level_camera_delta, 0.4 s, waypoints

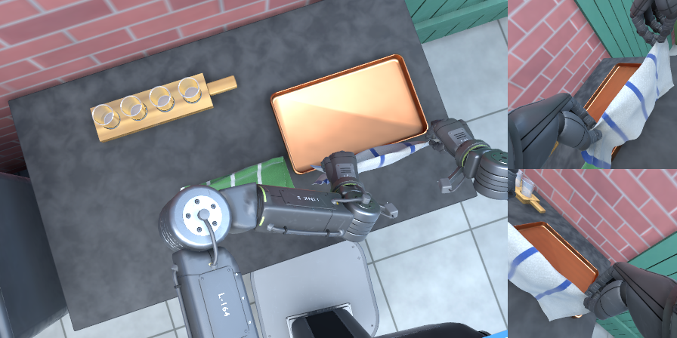R 390 951 143, 0 100 0, -32 0 95, 0, tips 13 35 102, 17 46 106, 3 47 104, -11 40 103, -23 43 92. L 189 951 79, 0 100 0, 2 0 -100, 0, tips 13 -33 104, 14 -45 106, 4 -44 105, -11 -39 103, -23 -40 92. Base. Camera 1125, 0 100 9, 100 0 0

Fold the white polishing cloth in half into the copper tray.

R499517510500501501500t501507497i499489496m500498499r500501500l500500500 L499517510500499500500t502481492i503516493m500506497r500499500l500500500 B500500500
